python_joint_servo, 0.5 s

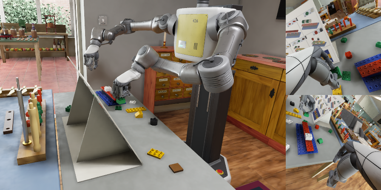R joints 26 84 -37 124 75 -46 7, 549 -379 114, 0 0 -100, 77 64 0, 15, tips 16 28 122, 17 73 124, 7 47 80, -11 44 71. L joints 54 41 -77 125 22 -87 103, 563 30 65, 1 -15 -99, -100 -9 0, 6, tips 17 -35 122, 19 -66 124, 7 -48 70, -11 -45 62. Torso joints 669. Base. Camera 985 863 414, -52 -79 -33, -85 53 5
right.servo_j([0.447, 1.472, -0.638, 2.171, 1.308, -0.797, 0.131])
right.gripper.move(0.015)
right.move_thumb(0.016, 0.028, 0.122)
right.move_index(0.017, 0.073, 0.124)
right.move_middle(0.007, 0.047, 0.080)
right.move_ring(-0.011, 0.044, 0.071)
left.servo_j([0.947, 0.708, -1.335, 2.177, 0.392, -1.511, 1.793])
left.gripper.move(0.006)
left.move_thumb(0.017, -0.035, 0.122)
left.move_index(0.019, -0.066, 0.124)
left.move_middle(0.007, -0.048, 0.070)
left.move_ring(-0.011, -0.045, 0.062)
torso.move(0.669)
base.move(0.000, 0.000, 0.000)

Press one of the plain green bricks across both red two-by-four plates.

right.servo_j([0.447, 1.473, -0.638, 2.173, 1.307, -0.798, 0.133])
right.move_ring(-0.011, 0.044, 0.070)
left.servo_j([1.065, 0.429, -1.366, 2.052, 0.435, -1.591, 1.803])
left.gripper.move(0.000)
left.move_thumb(0.017, -0.040, 0.120)
left.move_index(0.020, -0.060, 0.122)
left.move_middle(0.007, -0.048, 0.068)
left.move_ring(-0.011, -0.046, 0.061)
